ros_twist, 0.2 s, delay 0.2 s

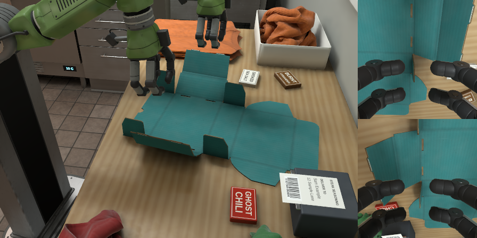R 480 -118 180, 21 -1 -98, 4 100 0, 26, tips 18 -21 131, 18 21 130, -18 21 130, -18 -22 131. L 549 130 179, 7 -1 -100, 3 100 0, 26, tips 19 21 130, 18 -21 130, -18 -21 130, -18 21 131. Base. Camera 709 -727 613, -22 75 -63, 96 28 0

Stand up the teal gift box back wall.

right_twist: {linear: {x: 0.001, y: -0.001, z: -0.002}, angular: {x: 0.00, y: 0.00, z: 0.00}}
right_gripper: {position: 0.026}
right_thumb: {thumb_x: 0.000, thumb_y: 0.000, thumb_z: 0.000}
right_index: {index_x: 0.000, index_y: 0.000, index_z: 0.000}
right_middle: {middle_x: 0.000, middle_y: 0.000, middle_z: 0.000}
right_ring: {ring_x: 0.000, ring_y: 0.000, ring_z: 0.000}
left_twist: {linear: {x: 0.000, y: 0.000, z: 0.000}, angular: {x: 0.00, y: 0.00, z: 0.00}}
left_gripper: {position: 0.122}
left_thumb: {thumb_x: 0.000, thumb_y: 0.154, thumb_z: 0.017}
left_index: {index_x: 0.000, index_y: -0.149, index_z: 0.008}
left_middle: {middle_x: 0.000, middle_y: -0.149, middle_z: 0.008}
left_ring: {ring_x: 0.000, ring_y: 0.150, ring_z: 0.008}
cmd_vel: {linear: {x: 0.000, y: 0.000}, angular: {z: 0.00}}
